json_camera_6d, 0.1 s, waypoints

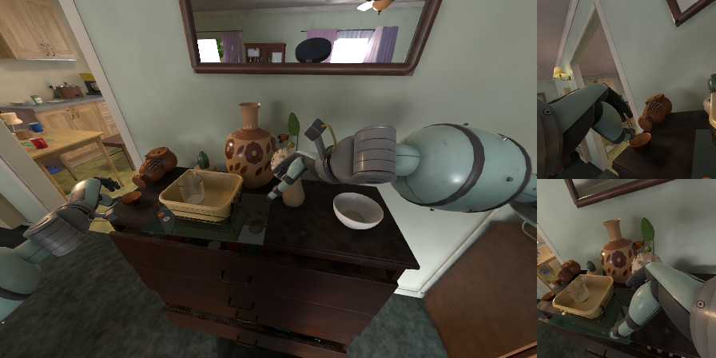R 17 7 422, -69 54 49, 17 -54 83, 87, tips 15 -4 124, 21 98 126, 4 98 126, -13 98 121. L -474 45 555, -12 17 98, 45 89 -9, 20, tips 15 -30 124, 24 -64 125, 6 -65 125, -10 -40 66. Camera 459, 0 -84 -54
{"right": {"position": [0.017, 0.007, 0.422], "rotation": [-0.705, -0.652, -0.278, 0.168, -0.535, 0.828], "gripper": 0.087, "thumb": [0.015, -0.004, 0.124], "index": [0.021, 0.098, 0.126], "middle": [0.004, 0.098, 0.126], "ring": [-0.013, 0.098, 0.121]}, "left": {"position": [-0.474, 0.045, 0.555], "rotation": [0.883, -0.432, 0.185, 0.454, 0.886, -0.095], "gripper": 0.020, "thumb": [0.015, -0.030, 0.124], "index": [0.024, -0.064, 0.125], "middle": [0.006, -0.065, 0.125], "ring": [-0.010, -0.040, 0.066]}}

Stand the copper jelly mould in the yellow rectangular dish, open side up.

{"right": {"position": [0.017, 0.007, 0.422], "rotation": [-0.705, -0.652, -0.278, 0.168, -0.535, 0.828], "gripper": 0.087, "thumb": [0.015, -0.005, 0.124], "index": [0.021, 0.098, 0.126], "middle": [0.004, 0.098, 0.126], "ring": [-0.013, 0.099, 0.121]}, "left": {"position": [-0.492, 0.065, 0.588], "rotation": [0.910, -0.285, 0.302, 0.328, 0.939, -0.103], "gripper": 0.020, "thumb": [0.015, -0.030, 0.124], "index": [0.024, -0.065, 0.125], "middle": [0.006, -0.064, 0.125], "ring": [-0.011, -0.040, 0.066]}}
